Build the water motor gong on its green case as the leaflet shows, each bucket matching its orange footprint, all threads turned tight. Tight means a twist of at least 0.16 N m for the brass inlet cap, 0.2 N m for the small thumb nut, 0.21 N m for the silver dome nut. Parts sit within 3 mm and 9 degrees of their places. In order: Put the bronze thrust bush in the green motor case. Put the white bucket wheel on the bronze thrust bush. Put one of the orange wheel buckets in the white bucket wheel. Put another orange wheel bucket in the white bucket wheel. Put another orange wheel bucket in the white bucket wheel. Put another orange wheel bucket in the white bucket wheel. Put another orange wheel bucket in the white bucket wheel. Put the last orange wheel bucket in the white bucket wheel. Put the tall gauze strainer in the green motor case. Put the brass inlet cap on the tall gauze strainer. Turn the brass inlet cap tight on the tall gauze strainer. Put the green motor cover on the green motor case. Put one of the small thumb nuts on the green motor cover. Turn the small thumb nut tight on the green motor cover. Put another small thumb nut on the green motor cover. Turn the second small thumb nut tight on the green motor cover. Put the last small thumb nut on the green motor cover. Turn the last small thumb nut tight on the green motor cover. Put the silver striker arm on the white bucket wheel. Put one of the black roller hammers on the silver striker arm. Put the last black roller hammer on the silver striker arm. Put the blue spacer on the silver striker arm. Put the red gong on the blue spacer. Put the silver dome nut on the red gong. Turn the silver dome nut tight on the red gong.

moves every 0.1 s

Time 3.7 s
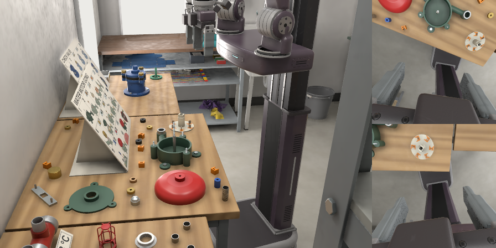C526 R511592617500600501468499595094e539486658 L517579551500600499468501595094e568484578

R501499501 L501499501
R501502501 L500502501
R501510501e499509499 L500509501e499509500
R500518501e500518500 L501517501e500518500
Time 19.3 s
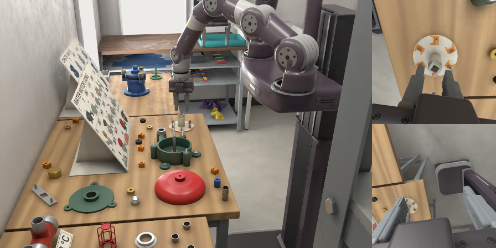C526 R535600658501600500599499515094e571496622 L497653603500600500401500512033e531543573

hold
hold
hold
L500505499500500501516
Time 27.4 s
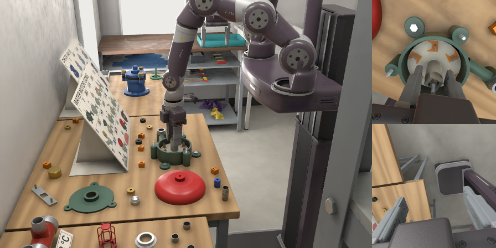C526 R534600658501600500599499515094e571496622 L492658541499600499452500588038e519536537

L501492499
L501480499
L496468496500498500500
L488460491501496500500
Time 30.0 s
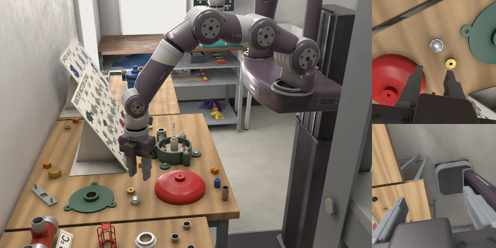C526 R534600658501600500599499515094e571496622 L469653480500600500410500544038e516548498

hold
B503500500
B511500500
L500500500 B522501500
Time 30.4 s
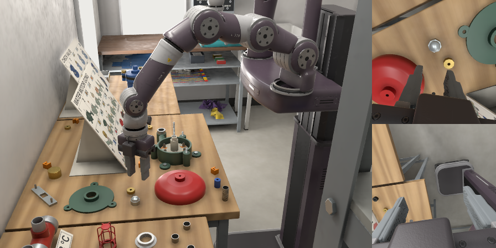C526 R533600658500600500599500515094e569496622 L467653480499600500410500544038e514548498

B533501501
B543501501
B552501501
B557502501
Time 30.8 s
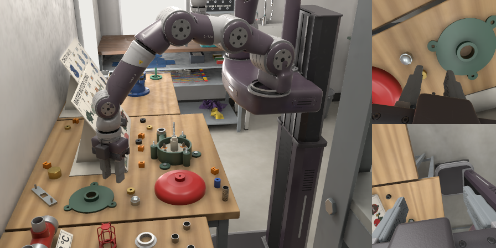C526 R512600655500600500599500515094e551496619 L447653477500600500410500544038e497548495

B560502501
B561502501
B560502501
B556502501
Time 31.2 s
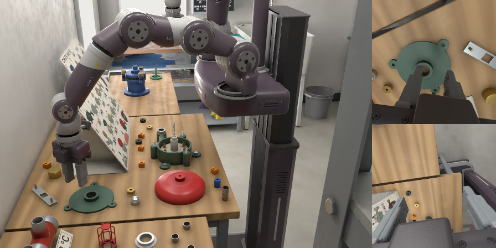C526 R486600650501600500599499516094e526496615 L422654472500600500410500544038e471548491

B550501501
B541501501
B531501500
B519501500
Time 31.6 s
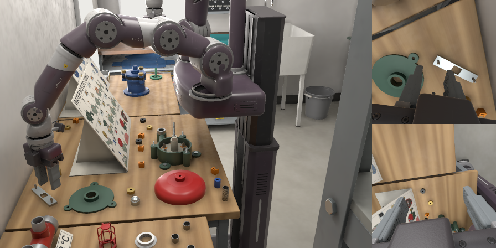C526 R469600648501600500599499516094e508496612 L405654469500600500410500544038e454547488

B508500500
hold
hold
hold
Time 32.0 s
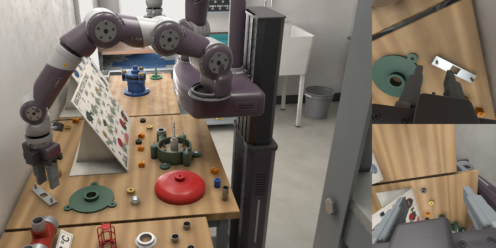C526 R470600648500600500599500516094e506496612 L406653469500600500410500544038e452547488

hold
hold
hold
hold
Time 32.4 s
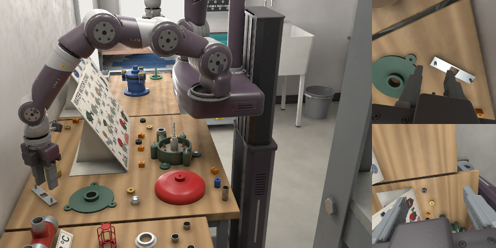C526 R469600648501600500599499516094e506496612 L405654469500600500410500544038e451548488

hold
L494500510500500500493
L485501521499500500500
L479502532499500501500
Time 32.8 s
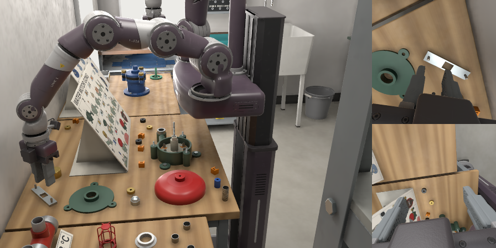C526 R469600648501600500599499516094e506496612 L401654475500600499410500543031e450550491

L478503539498500502500
L479504546497500502500
L481503552497500503500
L483504557496500504500
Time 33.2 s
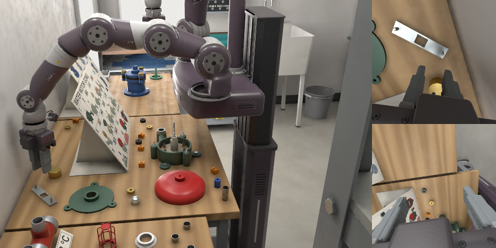C526 R469600648501600500599499516094e506496612 L391656496497600494410499543031e445553503

L485504557495500504500
L487504554495501504500
L489504547496501504500
L491503536497500503500
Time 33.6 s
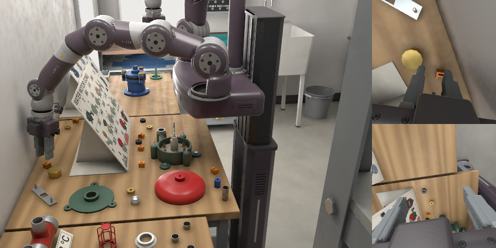C526 R469600648501600500599499516094e506496612 L385658518491599487410498544031e444557520

L494502524
L498501512500500501500
L500500503
hold
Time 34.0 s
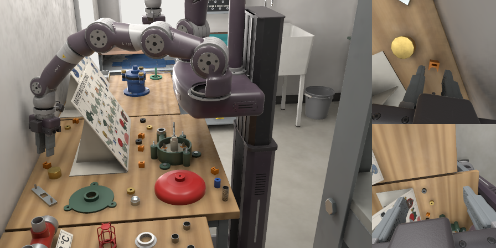C526 R469600648501600500599499516094e506496612 L384659522490599486410497544031e444560524

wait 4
L501499499
hold
hold
hold
L501505499
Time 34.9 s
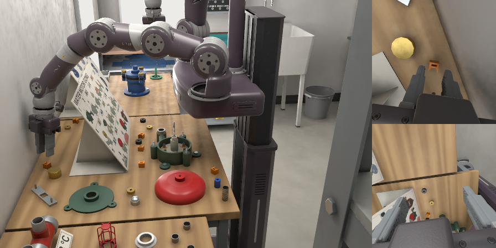C526 R469600648501600500599499516094e506496612 L384659522490599486410497544031e444560524

L500512498
L500518498500499501500
L500520499
L501518499
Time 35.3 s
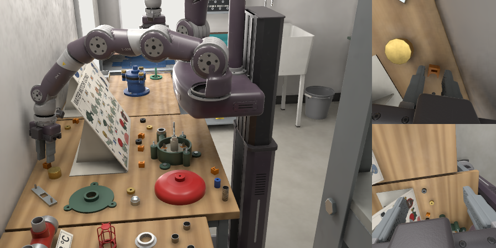C526 R469600648501600500599499516094e506496612 L383666522490599486410497543031e443566524

L500512499
L501506499
hold
L501499500
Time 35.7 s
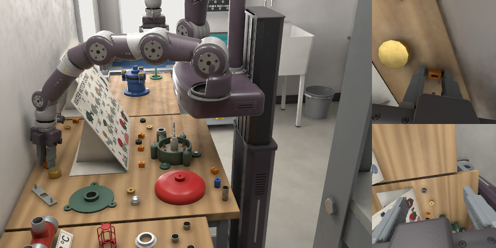C526 R469600648501600500599499516094e506496612 L383669522490598486410497543031e442569524

hold
L501499500500500500469
hold
L501499499
hold
L501498499
